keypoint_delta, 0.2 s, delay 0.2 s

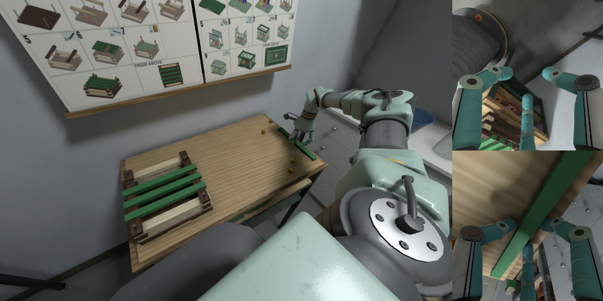R 360 559 606, -1 100 0, 90 1 43, 40, tips 0 -28 146, 24 14 146, -24 15 146. L -488 418 -80, 0 100 0, -95 0 -30, 49, tips 0 33 147, 28 -17 146, -28 -16 147. Base. Head -34 46. Camera 716, 0 72 70, 100 0 0

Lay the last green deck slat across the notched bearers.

R500500500527501513474500488t500515495i480489492m519488492 L500500500504500502495500499t500501500i500500501m500500500 B500500500 E500500
